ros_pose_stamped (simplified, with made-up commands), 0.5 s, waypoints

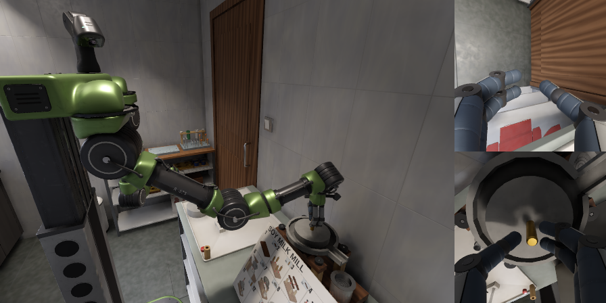R 731 -286 242, -4 -6 -100, -44 -89 7, 22, tips 0 -20 145, 12 19 146, -12 19 146. L 357 577 72, 48 36 -80, 87 -9 48, 22, tips 0 20 145, 12 -19 146, -12 -18 147. Base. Camera 152 -795 805, 36 86 -36, 92 -39 -1
right_pose: {position: {x: 0.7309, y: -0.2864, z: 0.2417}, orientation: {x: 0.973, y: -0.228, z: -0.014, w: 0.033}}
right_gripper: {position: 0.0217}
right_thumb: {thumb_x: 0.0000, thumb_y: -0.0196, thumb_z: 0.1453}
right_index: {index_x: 0.0115, index_y: 0.0192, index_z: 0.1464}
right_middle: {middle_x: -0.0115, middle_y: 0.0191, middle_z: 0.1464}
left_pose: {position: {x: 0.3567, y: 0.5773, z: 0.0723}, orientation: {x: 0.670, y: 0.672, z: 0.311, w: 0.046}}
left_gripper: {position: 0.0220}
left_thumb: {thumb_x: 0.0000, thumb_y: 0.0203, thumb_z: 0.1449}
left_index: {index_x: 0.0115, index_y: -0.0192, index_z: 0.1462}
left_middle: {middle_x: -0.0115, middle_y: -0.0185, middle_z: 0.1468}
base: {forward: 0.0000, left: 0.0000, turn_left: 0.000}

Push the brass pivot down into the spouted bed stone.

right_pose: {position: {x: 0.7294, y: -0.2909, z: 0.2656}, orientation: {x: 0.973, y: -0.228, z: -0.012, w: 0.025}}
right_gripper: {position: 0.0218}
right_thumb: {thumb_x: 0.0000, thumb_y: -0.0195, thumb_z: 0.1454}
right_index: {index_x: 0.0115, index_y: 0.0193, index_z: 0.1469}
right_middle: {middle_x: -0.0115, middle_y: 0.0189, middle_z: 0.1470}
left_pose: {position: {x: 0.3567, y: 0.5774, z: 0.0721}, orientation: {x: 0.670, y: 0.672, z: 0.311, w: 0.046}}
left_gripper: {position: 0.0221}
left_thumb: {thumb_x: 0.0000, thumb_y: 0.0207, thumb_z: 0.1454}
left_index: {index_x: 0.0115, index_y: -0.0193, index_z: 0.1461}
left_middle: {middle_x: -0.0115, middle_y: -0.0180, middle_z: 0.1465}
